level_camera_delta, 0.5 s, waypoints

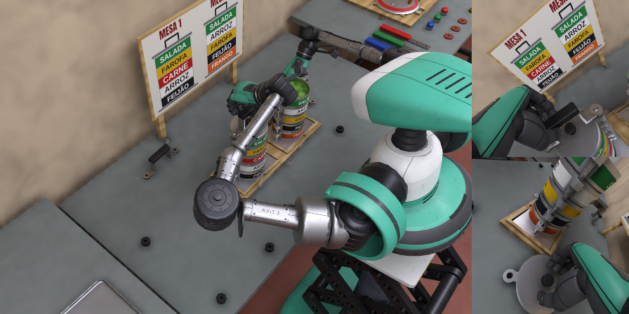R 225 1167 1295, 0 100 0, -59 0 -81, 43, tips 15 17 125, 21 75 126, 4 75 125, -12 75 122, -27 78 109. L 34 917 948, -8 99 15, 71 16 -69, 19, tips 16 -27 125, 22 -62 126, 5 -61 125, -12 -61 121, -27 -58 110. Base. Camera 1201, 0 76 65, 100 0 0

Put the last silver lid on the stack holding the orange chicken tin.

R500502500500500500482t500509500i500488500m500490500r500489500l500492500 L500503499500500500485t501481494i498511497m500503499r499503499l500500500 B500500500
